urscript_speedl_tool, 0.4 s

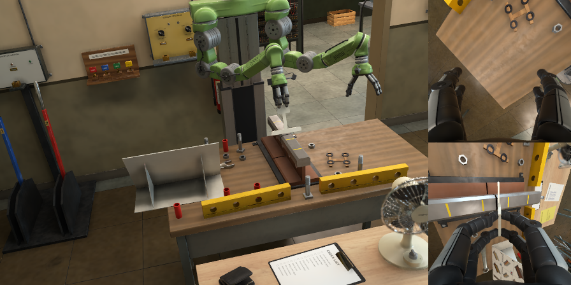R 237 808 1766, 7 91 -40, 16 -40 -90, 0, tips 19 -7 146, 18 7 146, -18 6 146, -18 -8 145. L 652 830 1853, 4 97 -25, -81 18 55, 126, tips 18 74 147, 18 -74 147, -18 -74 147, -18 74 147. Base. Camera 1099, -6 48 87, 99 12 0

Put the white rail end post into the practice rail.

speedl(in_tool([0.001, -0.016, 0.015, -0.06, 0.02, -0.04]), a=5) # right
rq_move(255) # right
set_thumb([0.000, 0.000, 0.000]) # right
set_index([0.000, 0.000, 0.000]) # right
set_middle([0.000, 0.000, 0.000]) # right
set_ring([0.000, 0.000, 0.000]) # right
speedl(in_tool([0.000, 0.000, 0.000, 0.00, 0.00, 0.00]), a=5) # left
rq_move(0) # left
set_thumb([0.000, 0.000, 0.000]) # left
set_index([0.000, 0.000, 0.000]) # left
set_middle([0.000, 0.000, 0.000]) # left
set_ring([0.000, 0.000, 0.000]) # left
set_base([0.000, 0.000, 0.000])
